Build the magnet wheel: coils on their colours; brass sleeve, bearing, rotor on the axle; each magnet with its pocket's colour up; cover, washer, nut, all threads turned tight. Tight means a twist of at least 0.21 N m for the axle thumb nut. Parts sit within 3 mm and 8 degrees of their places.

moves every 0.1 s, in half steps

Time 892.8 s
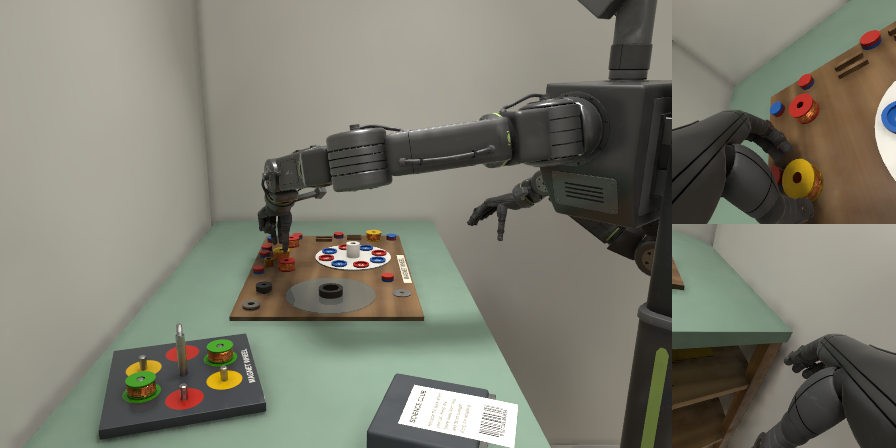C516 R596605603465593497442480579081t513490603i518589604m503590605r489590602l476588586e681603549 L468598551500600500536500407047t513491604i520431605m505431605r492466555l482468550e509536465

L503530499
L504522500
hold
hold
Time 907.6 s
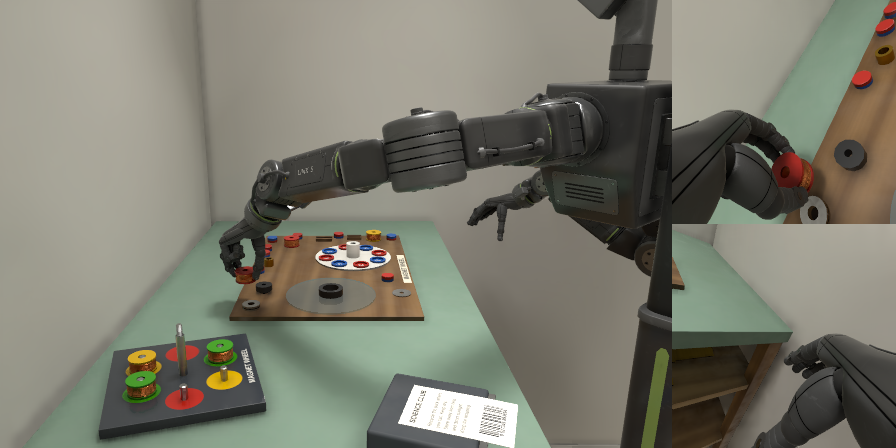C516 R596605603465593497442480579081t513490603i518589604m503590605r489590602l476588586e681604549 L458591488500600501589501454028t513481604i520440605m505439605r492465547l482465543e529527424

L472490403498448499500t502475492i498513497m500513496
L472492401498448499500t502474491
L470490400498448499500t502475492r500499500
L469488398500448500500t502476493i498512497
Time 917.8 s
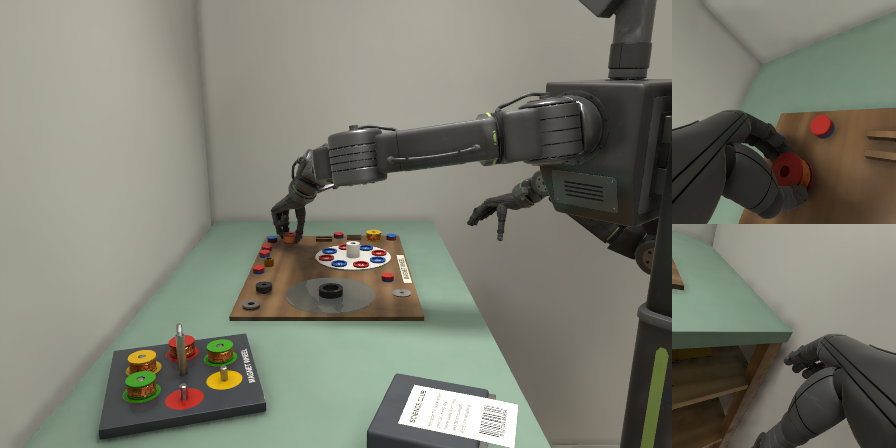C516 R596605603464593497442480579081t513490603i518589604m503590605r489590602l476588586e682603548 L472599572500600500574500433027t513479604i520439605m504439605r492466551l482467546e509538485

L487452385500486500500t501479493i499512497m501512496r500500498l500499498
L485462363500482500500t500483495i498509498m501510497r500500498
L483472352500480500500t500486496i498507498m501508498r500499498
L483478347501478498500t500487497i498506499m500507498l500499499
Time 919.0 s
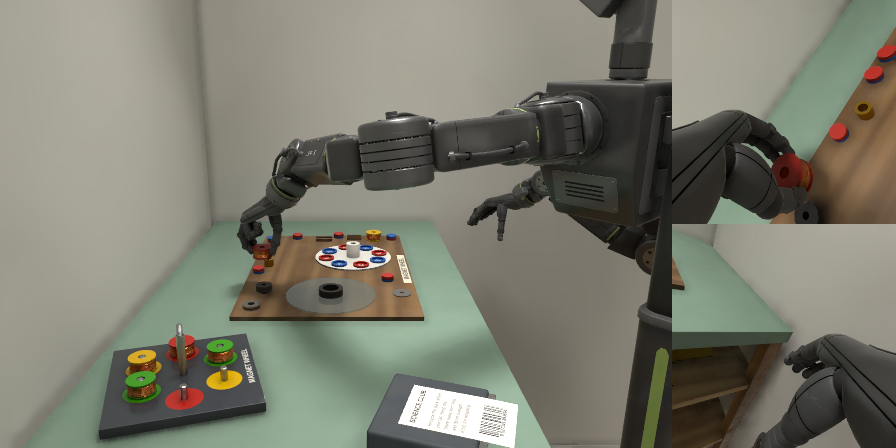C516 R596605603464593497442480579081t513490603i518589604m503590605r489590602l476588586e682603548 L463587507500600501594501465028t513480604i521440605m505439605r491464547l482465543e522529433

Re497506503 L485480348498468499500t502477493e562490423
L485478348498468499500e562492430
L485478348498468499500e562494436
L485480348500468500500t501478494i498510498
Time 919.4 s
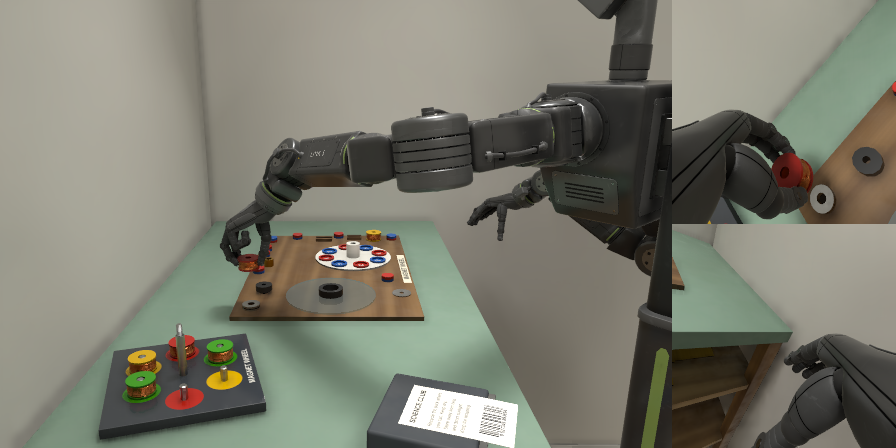C516 R596605603464593497442480579081t513490603i518589604m503590605r489590602l476588586e681603549 L460584484500600500598500482028t513480604i521440605m505439605r491464547l482465543e531527421

L483480347500468500500
L483480347500468500500
L483478347498468499500t501480494i498509498m500511496
L483478347498470499500t501481494m500510496
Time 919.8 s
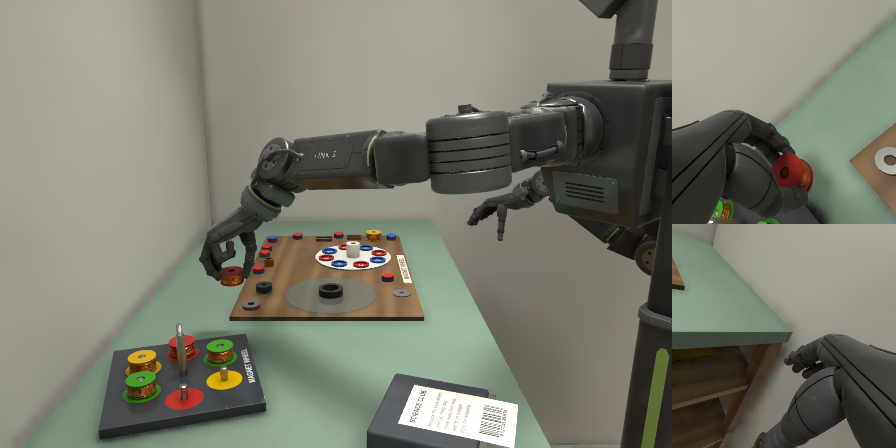C516 R596605603465593497442480579081t513490603i518589604m503590605r489590602l476588586e681603549 L457581460500600501600500499028t513481605i520440605m505439605r491464547l482465543e540525414

L485478348498472499500t501482495i498508498m501510497e543496472
L485478348499472502500t501480494i498509498e537502476
L483478347499474502500t502475492i498511497m500512496
L483482347499476502500t502474491i498512497m500513495
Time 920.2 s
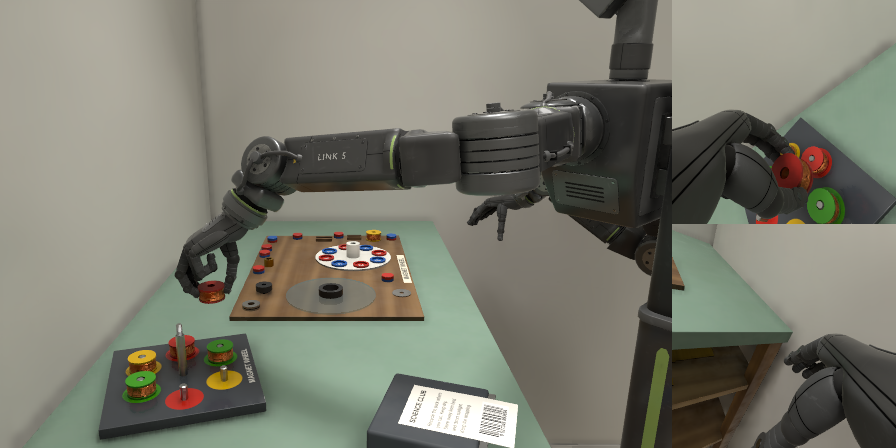C516 R596605603464593497442480579081t513490603i518589604m503590605r489590602l476588586e681603549 L454578437500600500599500514028t513481604i520440605m505439605r491464547l482465543e547525410

L484498350500478500500
L485518359500480500500i499512497
L490554389498482499500
L492582422497486501500
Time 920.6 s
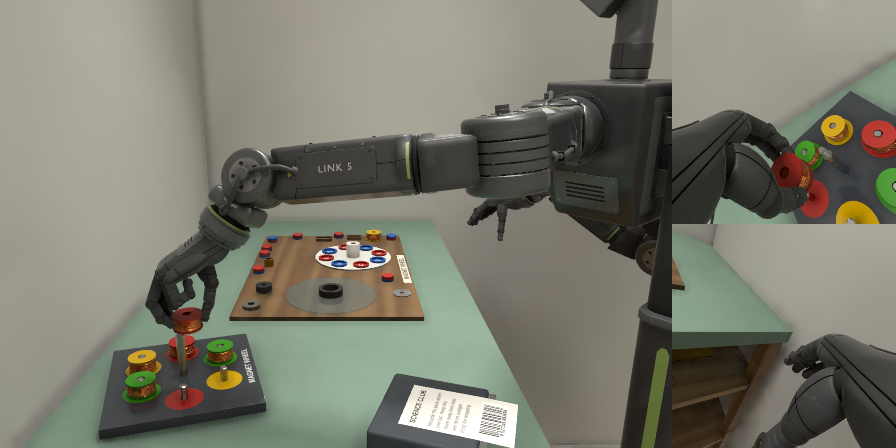C516 R596605603464593497442480579081t513490603i518589604m503590605r489590602l476588586e682603549 L452580415500600501597499524028t513480604i520440605m506439605r491464547l482465543e548526409

L497588458t502477492i498511497
L499574480t502479493i498510497m499512496
L502546494t502480494i498510498
Lt502479494
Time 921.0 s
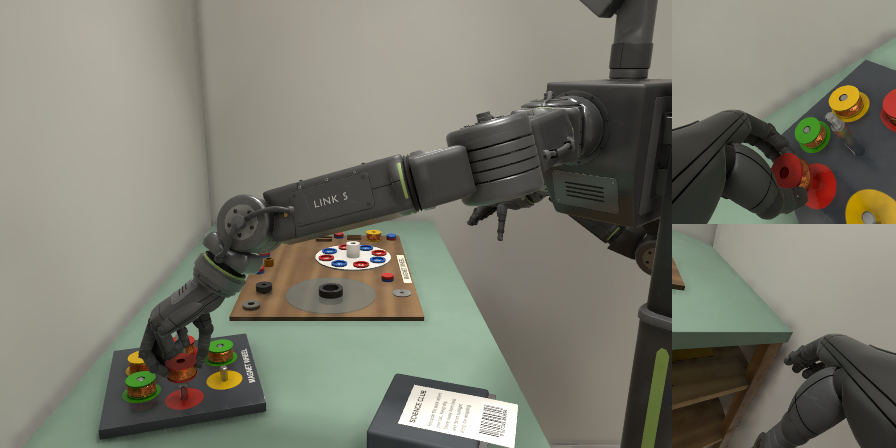C516 R596605603465593497442480579081t513490603i518589604m503590605r489590602l476588586e682603549 L451592409500600500596500528028t513481604i520440605m505439605r491464547l482465543e546527410

L504508501t502476493i498511498m500513496
Lt502476492
hold
Lt501478493i499510497m501512496
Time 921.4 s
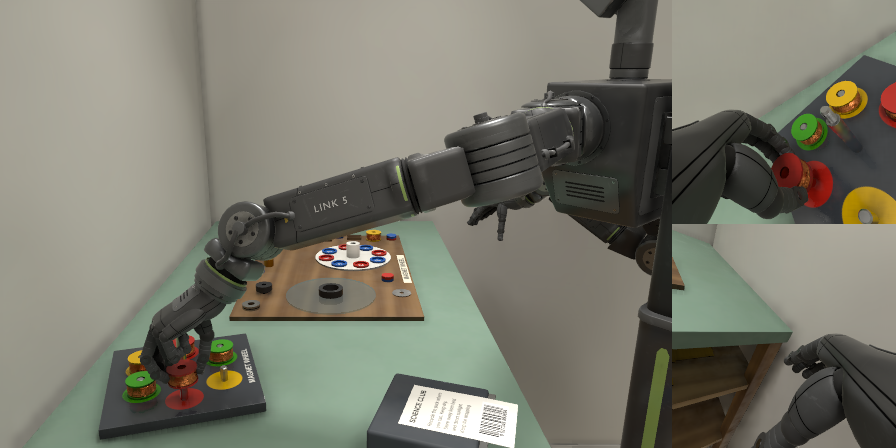C516 R596605603465593497442480579081t513490603i518589604m503590605r489590602l476588586e682603549 L451594409500600500596500528028t513480604i520440606m505439605r491464547l482465543e546527410

Lt501480494m501511496
L501502503501500503500
L502506505t501478494m500512496
L502508507t501477493i498511498
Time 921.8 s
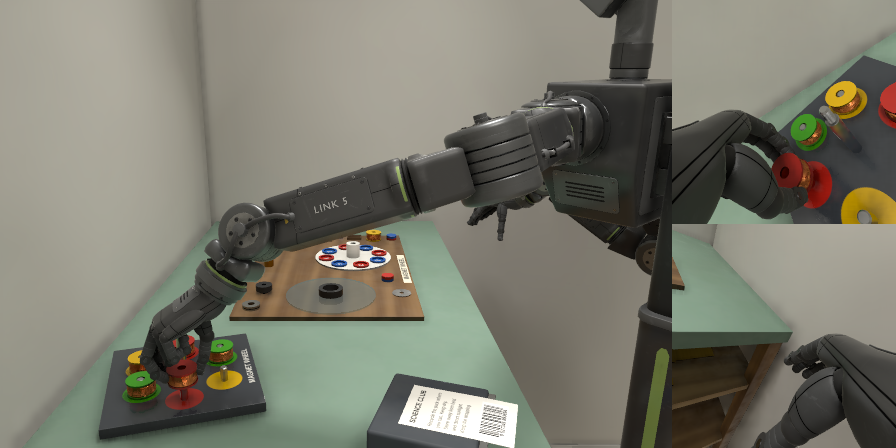C516 R596605603464593497442480579081t513490603i518589604m503590605r489590602l476588586e682603549 L451594410499600500596501528028t513481604i520440605m506439605r491464547l482465543e546527410

L502508505t501476492m499513495
L501508503t502476492
L502510501499500502500
L502512501t502478493m500512496e495510502
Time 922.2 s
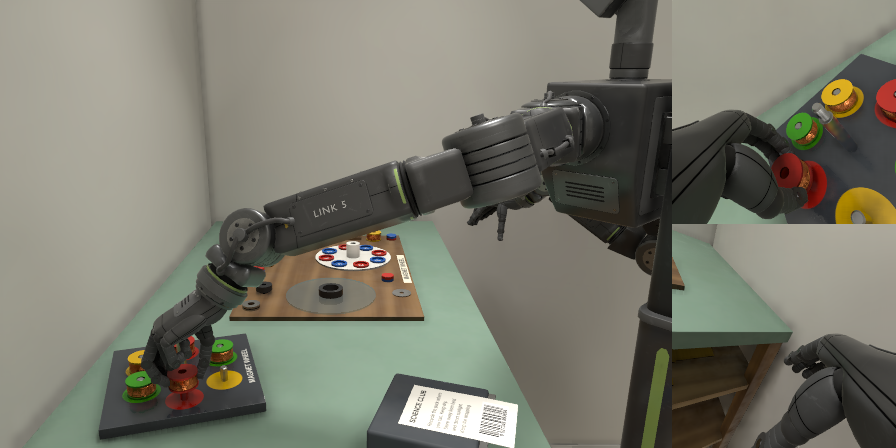C516 R596605603465593497442480579081t513490603i518589604m503590605r489590602l476588586e682603549 L451596410499600500596501528028t513480604i520440606m505439605r491464547l482465543e545528411

L502512501
L502514501
L503514499t501479494i499510497m501511496
L503514499
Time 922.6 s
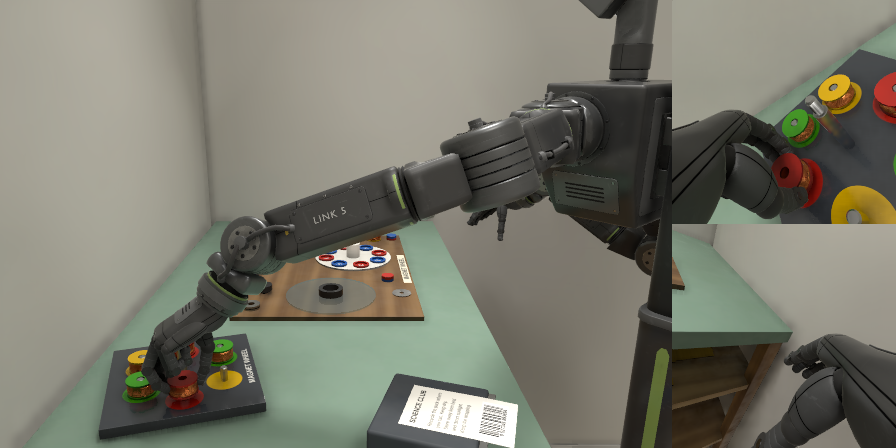C516 R596605603465593497442480579081t513490603i518589604m503590605r489590602l476588586e681603549 L451598410498600500596502528028t513481604i520440605m505439605r491464547l482465543e545529411

L502514501
L504512501
Lt501477493m500512496
hold
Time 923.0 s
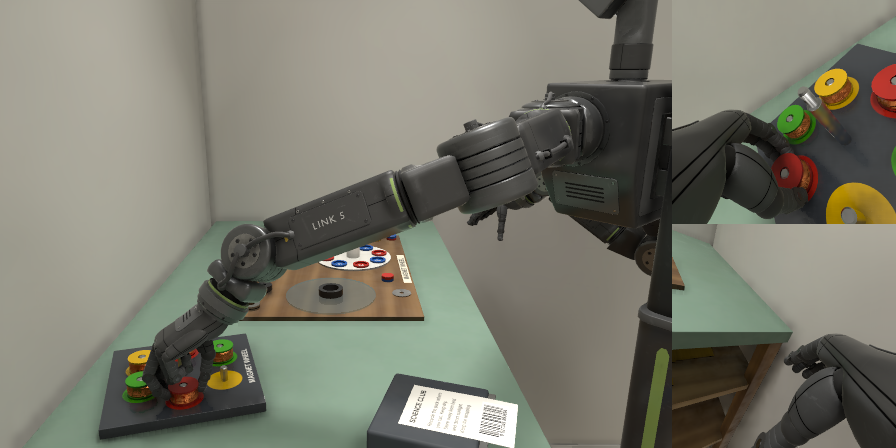C516 R596605603465593497442480579081t513490603i518589604m503590605r489590602l476588586e681603549 L451600410498600500596502528028t513481604i520440605m506439605r491464547l482465543e544529411

Lt502476493i498511498
Lt502476492m499513495
Li498511497
Li498511497
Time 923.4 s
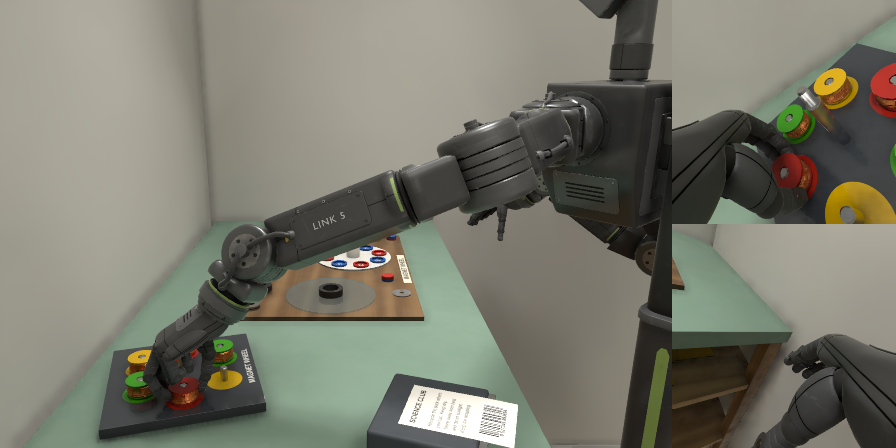C516 R596605603464593497442480579081t513490603i518589604m503590605r489590602l476588586e681603549 L451600410498600500596502528028t512480604i520440605m505439605r491464547l482465543e544529411

Lt501484496i499507498m500508497
Lt500496500i500502500m500502500
Lt500501500i500499500m501500500
Lt500502500i500499500m501499500
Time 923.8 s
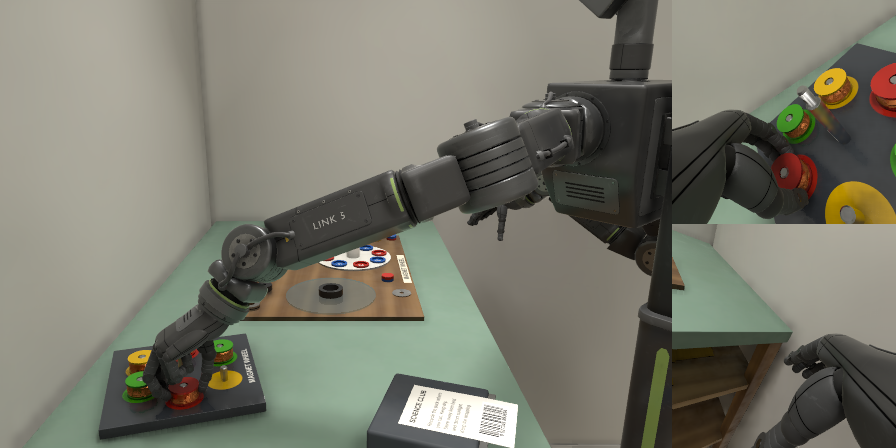C516 R596605603464593497442480579081t513490603i518589604m503590605r489590602l476588586e681603549 L451600410498600500596502528031t512482605i520439605m505438605r491464547l482465543e544529411

Lt500502500i500498500m500498500
Lt500502500i500498500m500498500
Lt500507500i500494500m500493500r500500501l500500501
Lt500508500i500493500r501503503l500501503
Lt500506500m500496500r500502505l500501502
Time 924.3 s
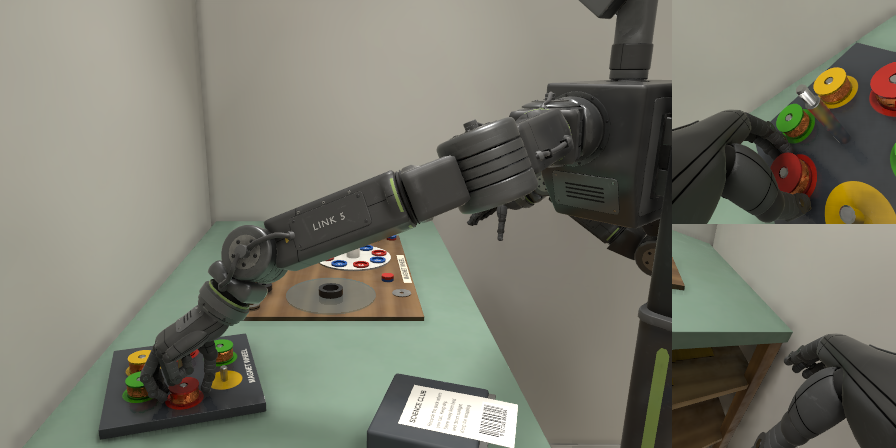C516 R596605603464593497442480579081t513490603i518589604m503590605r489590602l476588586e681603549 L451601410498600500596502528043t512488605i520433605m506432605r491465548l481465544e544529411

Lr500501503l501501504
L502492501r500500502l500500503
L502476501r500499503
L502450501
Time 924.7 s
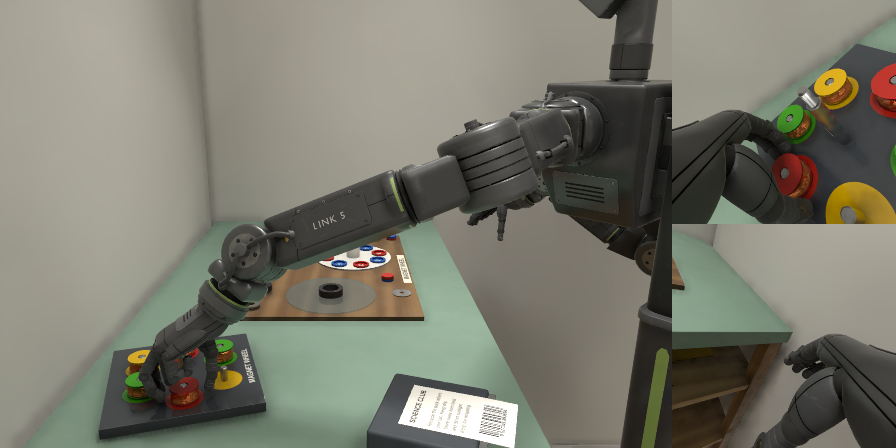C516 R596605603465593497442480579081t513490603i518589604m503590605r489590602l476588586e681603549 L451600410498600500596502528047t512491605i520431605m505431605r492466552l481466548e544529411

L503416508500504500500r500499503l500500501
L508392523500508500500r500500502
L516384552500512500500e533482483
L525398583500518500500r500501501l501500501
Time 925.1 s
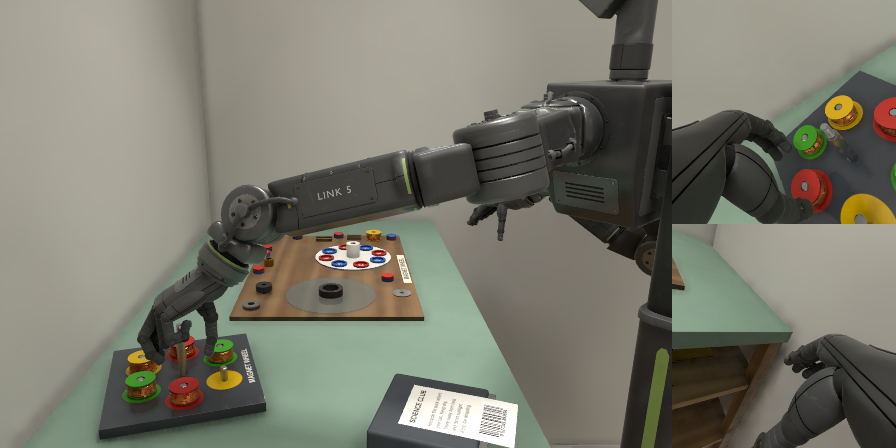C516 R596605603465593497442480579081t513490603i518589604m503590605r489590602l476588586e681603549 L452586413498600500597501525047t512491605i520431605m505431605r492466555l481466549e548526409

L533430614500522500500
L537462635500526500500
L539486646500528500500l500501500
L541500652500530500500
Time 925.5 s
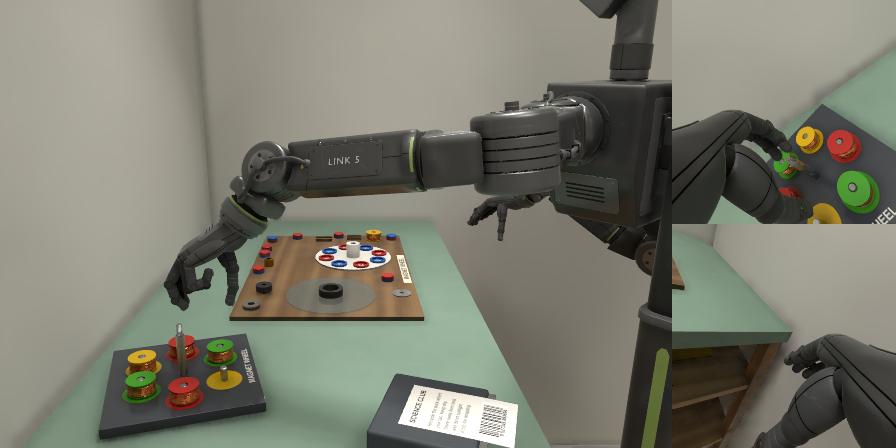C516 R596605603465593497442480579081t513490603i518589604m503590605r489590602l476588586e681603549 L456578431498600500599502513047t512491605i520431605m505431605r492466556l482466550e551524408

L543508654501532498500l500501500e481502510
L544512655501534498500e476508512
L543512654503536499500
L543512654503536499500
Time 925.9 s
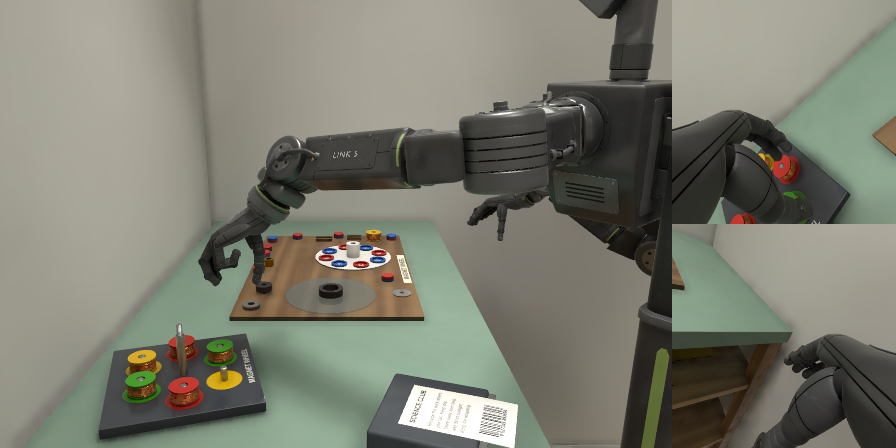C516 R596605603465593497442480579081t513490603i518589604m503590605r489590602l476588586e681603549 L462579454499600500600501496047t512491605i520431605m505431605r492466556l482467550e547525410

L543512652501538498500
L545512653501538498500
L548510652500540500500
L550510651500540500500
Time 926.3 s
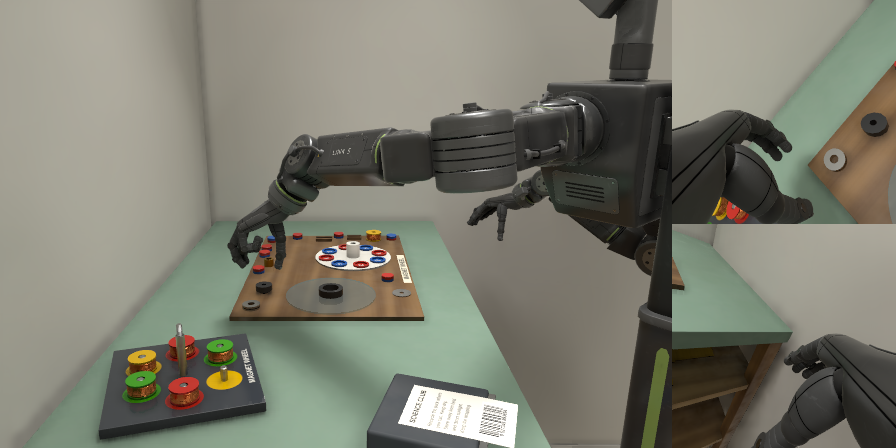C516 R596605603465593497442480579081t513490603i518589604m503590605r489590602l476588586e681603549 L468581478499600500597501476047t512491605i520431605m505431605r492466556l482467550e540525414

L551510649500542500500
L554510648500542500500
L556510649503540499500
L558510647503540499500
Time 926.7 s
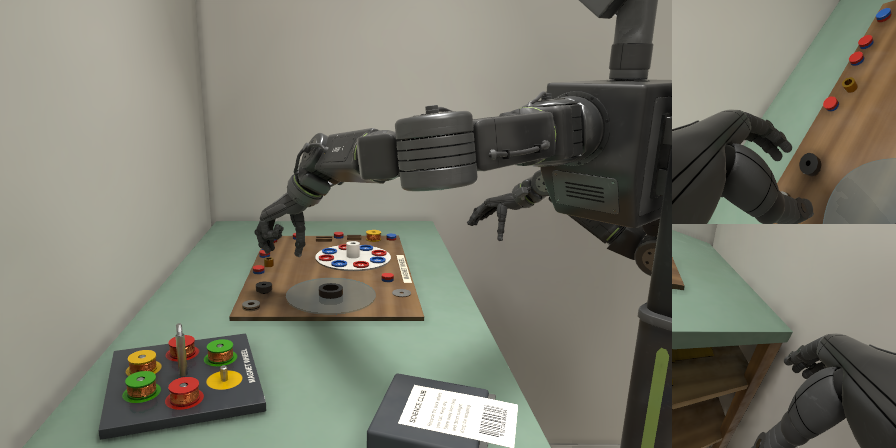C516 R596605603465593497442480579081t513490603i518589604m503590605r489590602l476588586e681603549 L476583501499600500590501456047t512491605i520431605m505431605r492466556l482467550e530527423

L561510646503540499500
L564512643500540500500
L567510642500540500500
L571510642500540500500
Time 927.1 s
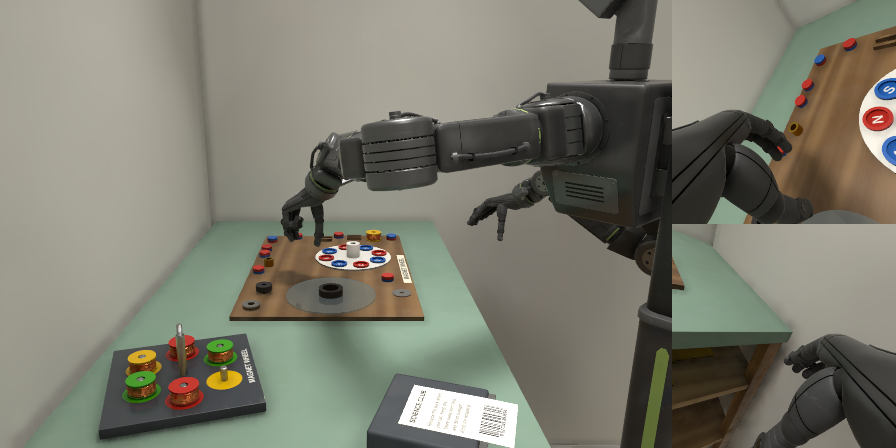C516 R596605603465593497442480579081t513490603i518589604m503590605r489590602l476588586e681603549 L485585523500600500578500438047t512491605i520431605m505431605r492466556l482467550e520529435

L574510639500538500500e447514602
L577510638500536500500e452510610
L580510635502534501500
L583508634502534501500
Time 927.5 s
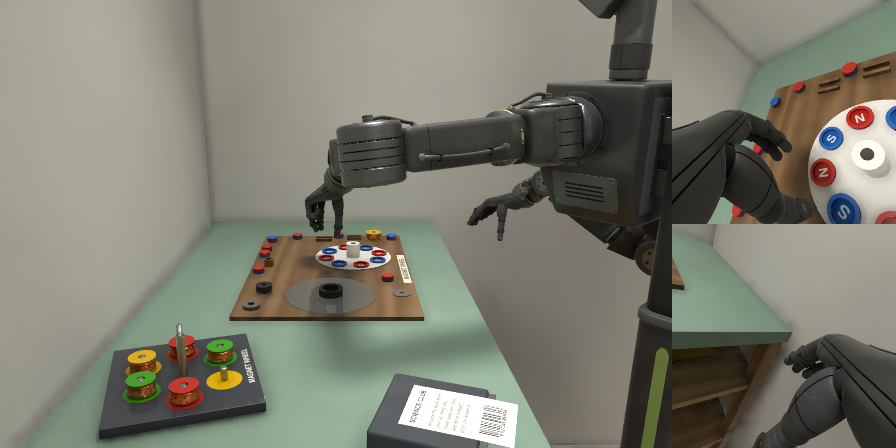C516 R596605603465593497442480579081t513490603i518589604m503590605r489590602l476588586e681603549 L496587544500600500565500424047t512491605i520431605m505431605r492466556l482467550e512532452

L588510631502532501500
L588510631500530500500
L591512630501528498500e487512630
L588514627501526498500
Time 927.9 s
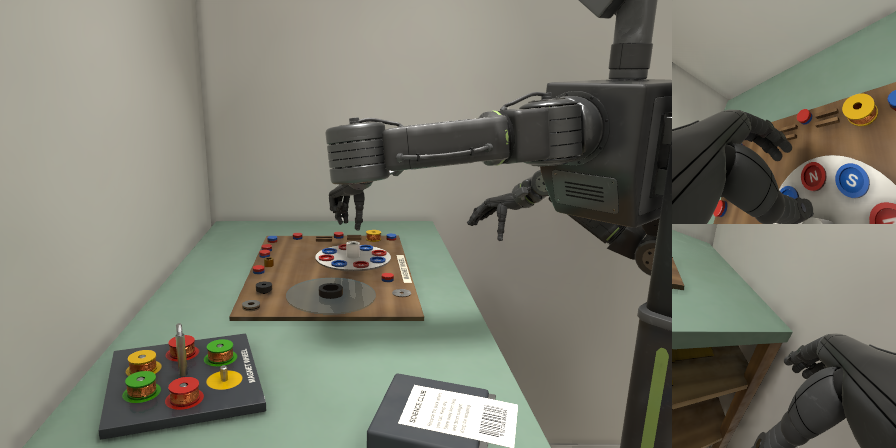C516 R596605603465593497442480579081t513490603i518589604m503590605r489590602l476588586e681603548 L509589565500600500551500414047t512491605i520431605m505431605r492466556l482467550e509534471

L585522622500524500500
L576528607502520501500
L555538578502514501500
L535540548
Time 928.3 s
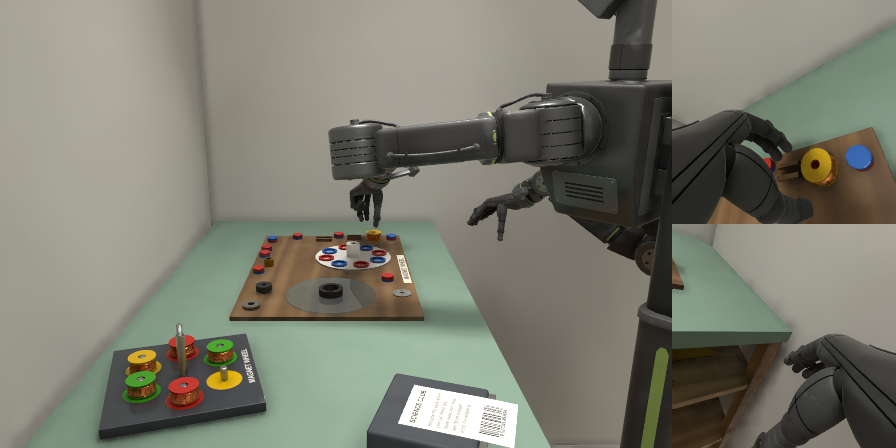C516 R596605603465593497442480579081t513490603i518589604m503590605r489590602l476588586e681603548 L521593582500600499541499409047t512491605i520431605m505431605r492466556l482467550e510537489

L517530522
hold
hold
hold
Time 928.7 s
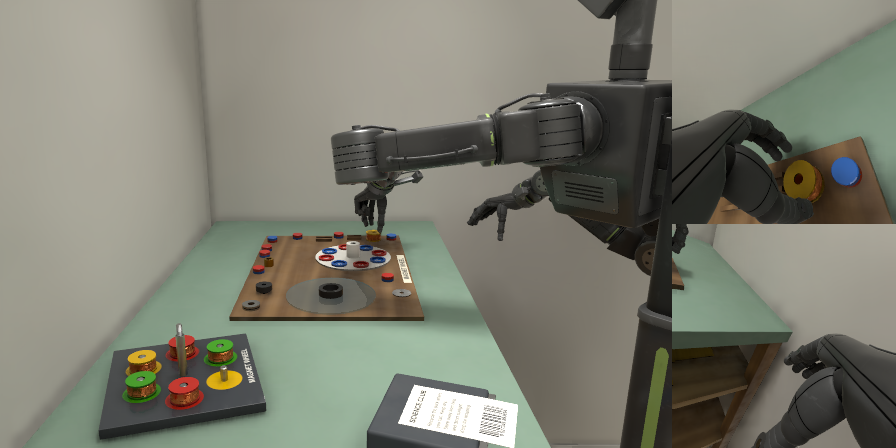C516 R596605603464593497442480579081t513490603i518589604m503590605r489590602l476588586e681603548 L523597585500600500540500408047t512491605i520431605m505431605r492466556l482467550e511539492

hold
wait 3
L500498496
hold
hold
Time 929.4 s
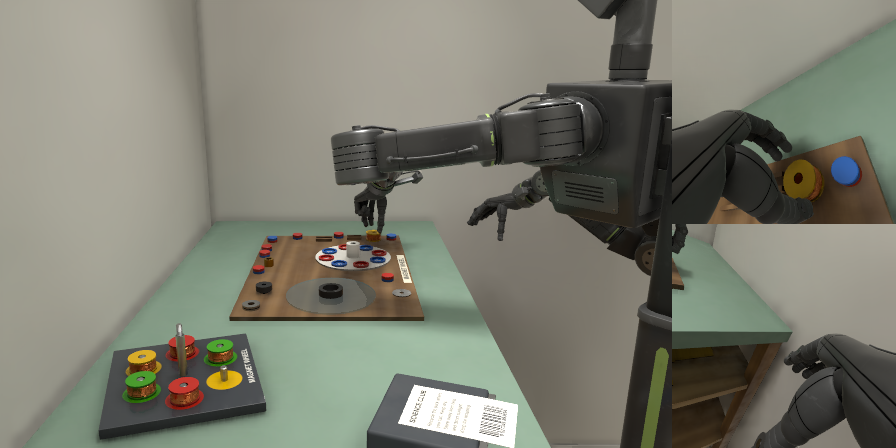C516 R596605603464593497442480579081t513490603i518589604m503590605r489590602l476588586e681603548 L522597585500600500540500408047t512491605i520431605m505431605r492466556l482467550e510540491

hold
hold
L502510501
L502522501
L503530499
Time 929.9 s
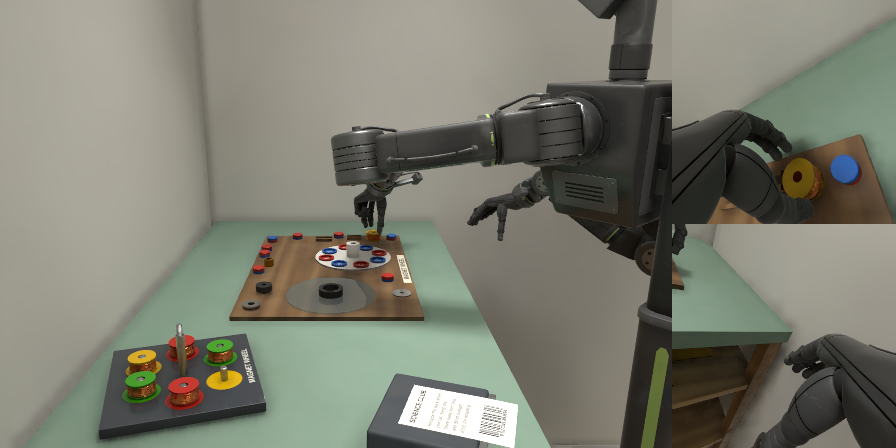C516 R596605603464593497442480579081t513490603i518589604m503590605r489590602l476588586e681603548 L522598585500600500540500408047t512491605i520431605m505431605r492466556l482467550e511540492

L503530499
L503522499
hold
hold
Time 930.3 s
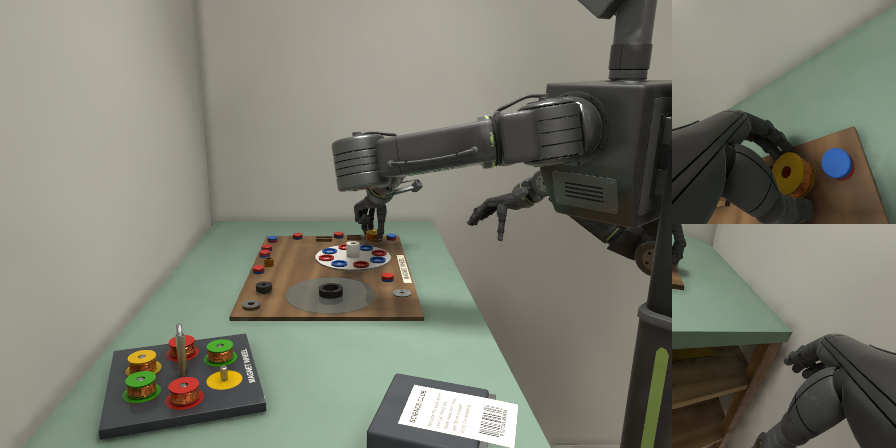C516 R596605603464593497442480579081t513490603i518589604m503590605r489590602l476588586e681603548 L522602585500600500540500408047t512491605i520431605m505431605r492466556l482467550e511542492

hold
hold
Lt500498500i500503500m500503500
Lt500492500i500509500m500508500
Lt500489500i500511500m500511500
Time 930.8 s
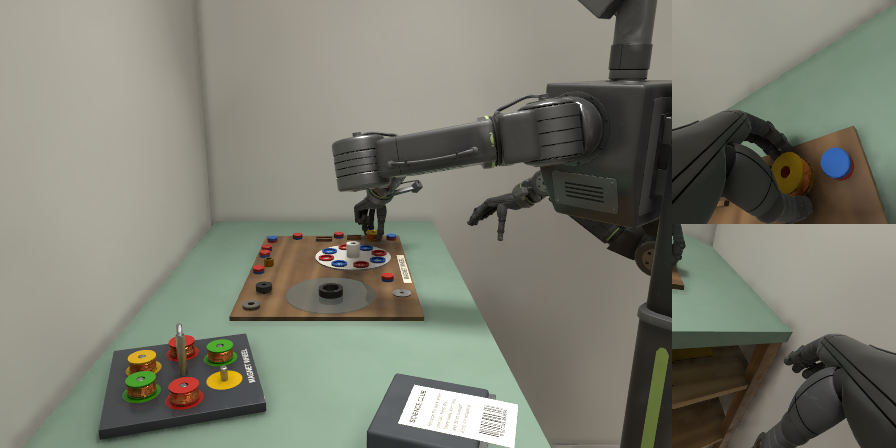C516 R596605603464593497442480579081t513490603i518589604m503590605r489590602l476588586e681603548 L522602585500600500540500408038t512487605i520436606m505435605r492466556l482467550e511542492

Lt501495500i499502500m500502500
L501498498t501485497i499506499m500506498r500500498l501500499
Lt503472491i498512497m499512495l501500498
L501496498t503466486i498517495m499517493r500500497
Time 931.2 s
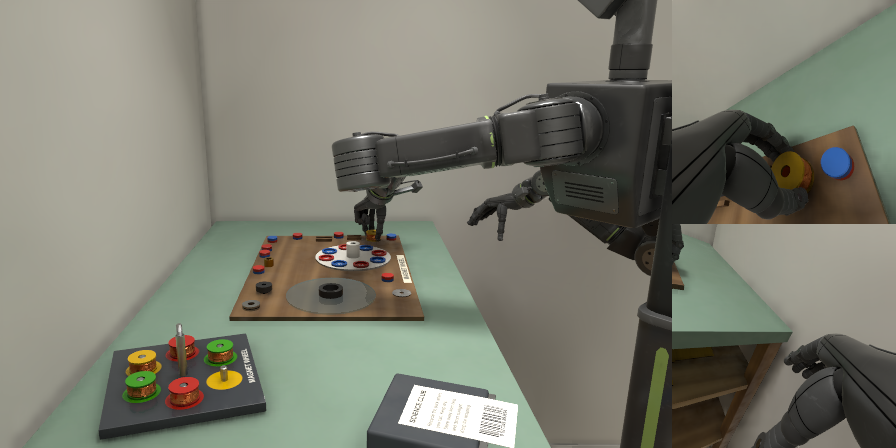C516 R596605603464593497442480579081t513490603i518589604m503590605r489590602l476588586e681603548 L522602585500600500540500408029t513480604i520439605m505438605r492466554l482467548e511542492

L501480498t503469488l501500498
L500460496t503467486i498521494m500519493r500500498l500500498e495476496
L489434479500496500500r500500498e490464477
L474420456500490500500t503468487i498520494m500518494r500500498l500500498e486454454
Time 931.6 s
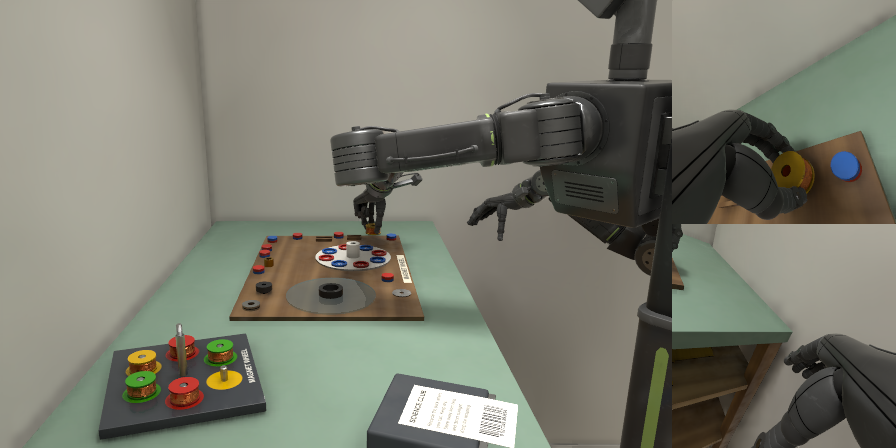C516 R596605603464593497442480579081t513490603i518589604m503590605r489590602l476588586e681603548 L521596584500600500541500409028t512480604i521440605m505439605r492467552l482467546e510540491

L453430423500482500500t503471489i497517495m500516495r500500498
L437452398500478500500t503475491i498514496m500513496r500500498l500499498
L425472380498474499500t503480494i498511497m500510497r500500498
L419484374498472499500t503484496i499509498m500509498r500499498
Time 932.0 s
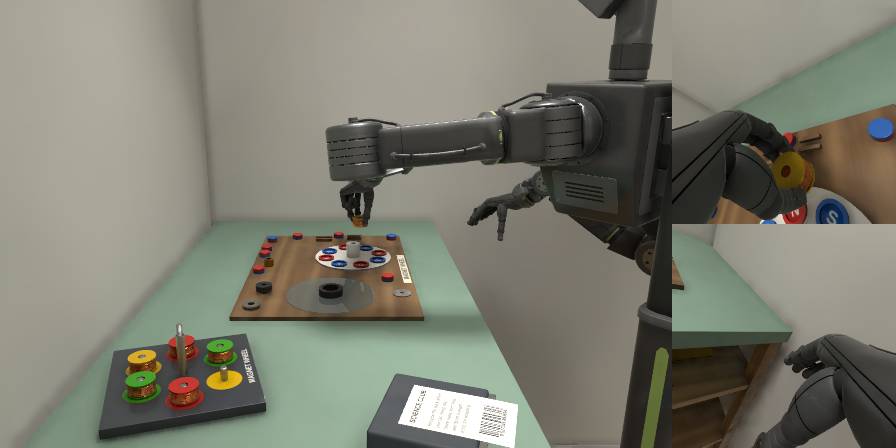C516 R596605603464593497442480579081t513490603i518589604m503590605r489590602l476588586e682603548 L512589569500600500551500414029t512481604i521439605m505439605r492467549l482466544e508535477

L417488371498470499500t502486496i498508498m500507498l500499499
L417490371500468500500t502487497
L420492370500464500500t501486496r500499499l500499499
L421492368499462502500t502478493i498512497m500511496
